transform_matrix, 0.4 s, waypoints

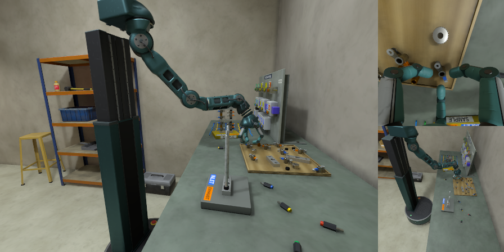R 558 245 35, 0 0 -100, -99 15 0, 36, tips 0 -27 137, 23 13 136, -23 13 136. Base. Camera 613 -756 342, -37 91 -20, 93 37 -3
matrix: -0.154 -0.988 0.002 0.558 -0.988 0.154 -0.005 0.245 0.004 -0.003 -1.000 0.035; gripper: 0.036; thumb: 0.000 -0.027 0.137; index: 0.023 0.013 0.136; middle: -0.023 0.013 0.136
base: 0.000 0.000 0.000

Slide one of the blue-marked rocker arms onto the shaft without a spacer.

matrix: -0.160 -0.987 0.003 0.558 -0.987 0.160 -0.004 0.245 0.004 -0.004 -1.000 0.016; gripper: 0.037; middle: -0.023 0.014 0.136
